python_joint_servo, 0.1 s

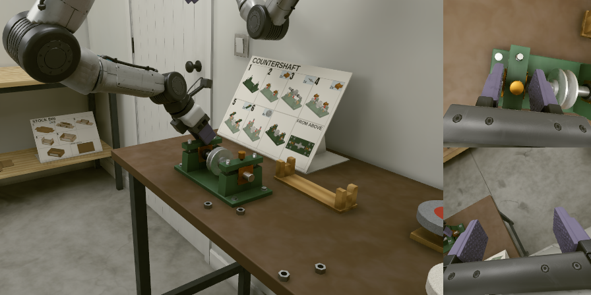R joints 35 1 8 94 48 -108 127, 593 -162 454, 25 72 -64, 94 -34 -1, 94. L joints 10 37 -77 107 35 -38 154, 196 40 104, 0 -61 -79, -100 0 0, 38. Torso joints 753. Base. Camera -651 594 437, 76 -55 -34, -58 -81 2
right.servo_j([0.614, 0.013, 0.134, 1.648, 0.833, -1.887, 2.224])
right.gripper.move(0.094)
left.servo_j([0.175, 0.649, -1.344, 1.876, 0.606, -0.667, 2.689])
left.gripper.move(0.038)
torso.move(0.753)
base.move(0.000, 0.000, 0.000)

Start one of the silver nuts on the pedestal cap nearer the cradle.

right.servo_j([0.614, 0.012, 0.133, 1.647, 0.833, -1.885, 2.223])
left.servo_j([0.176, 0.714, -1.325, 1.971, 0.660, -0.751, 2.609])
left.gripper.move(0.031)
